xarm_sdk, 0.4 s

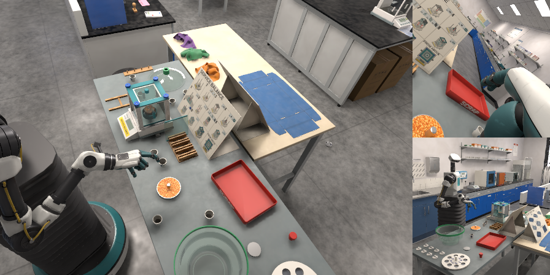R 356 -363 206, 37 -38 -85, 80 -34 50, 96, tips 15 -12 123, 23 106 124, 6 106 125, -10 40 66, -21 39 60. Base. Camera 28 -900 1123, 52 38 -76, 65 -76 6
arm.set_servo_cartesian([355.8, -362.8, 206.2, 149.3, 10.3, 60.8])
arm.set_gripper_position(850)
arm.move_thumb(15.0, -12.3, 123.0)
arm.move_index(23.3, 105.5, 124.3)
arm.move_middle(6.1, 106.3, 125.3)
arm.move_ring(-9.7, 40.3, 66.3)
arm.move_little(-21.1, 38.9, 59.9)
base.move(0.0, 0.0, 0.0)

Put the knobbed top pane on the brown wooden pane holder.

arm.set_servo_cartesian([340.2, -351.7, 204.5, 152.1, 10.4, 58.3])
arm.move_thumb(14.9, -12.0, 123.1)
arm.move_index(23.1, 105.6, 124.3)
arm.move_middle(5.9, 106.3, 125.3)
arm.move_ring(-9.8, 40.3, 66.2)
arm.move_little(-20.9, 39.0, 60.0)
